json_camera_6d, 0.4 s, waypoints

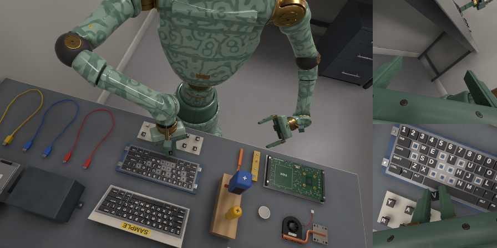R -58 104 804, 4 75 66, -95 24 -21, 15. L 373 49 1048, -92 35 -16, -34 -94 -9, 110. Base. Camera 1658, 7 -49 -87
{"right": {"position": [-0.058, 0.104, 0.804], "rotation": [0.313, 0.622, -0.718, -0.949, 0.237, -0.208], "gripper": 0.015}, "left": {"position": [0.373, 0.049, 1.048], "rotation": [0.181, 0.024, -0.983, -0.342, -0.936, -0.086], "gripper": 0.110}, "base": [0.000, 0.000, 0.000]}

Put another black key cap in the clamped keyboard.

{"right": {"position": [-0.069, 0.137, 0.798], "rotation": [-0.220, 0.613, -0.759, -0.964, -0.255, 0.074], "gripper": 0.000}, "left": {"position": [0.373, 0.050, 1.048], "rotation": [0.181, 0.023, -0.983, -0.342, -0.936, -0.085], "gripper": 0.110}, "base": [0.000, 0.000, 0.000]}
